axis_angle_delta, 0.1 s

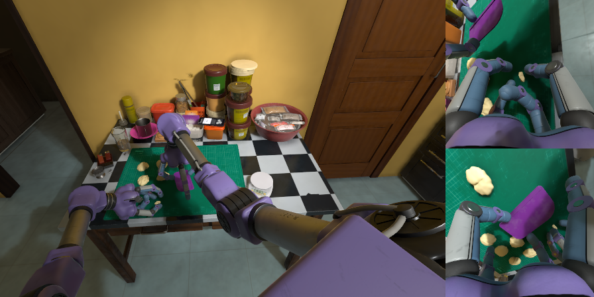R 714 -258 83, 0 0 -100, 24 97 0, 55, tips 0 -38 169, 120 0 176, 0 37 168, -116 0 177. L 699 -120 21, 3 -77 -64, -100 -3 0, 36, tips 0 27 179, 35 0 179, 0 -28 179, 26 0 114. Camera 90 -48 779, 63 -43 -65, -57 -82 0

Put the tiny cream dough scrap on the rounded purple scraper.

right position: 0.1 0.0 0.1; rotation: 0.25 0.14 -0.96 0.4; gripper: 4.0; thumb: 0.0 1.0 -0.5; index: 0.0 0.0 0.0; middle: 0.0 -1.4 -0.8; ring: 0.0 0.0 0.0
left position: -0.1 -0.1 -0.1; rotation: 0.58 -0.42 0.70 0.2; gripper: 3.6; thumb: 0.0 0.1 0.1; index: 0.0 0.0 0.0; middle: 0.0 0.0 0.0; ring: 0.0 0.0 0.0
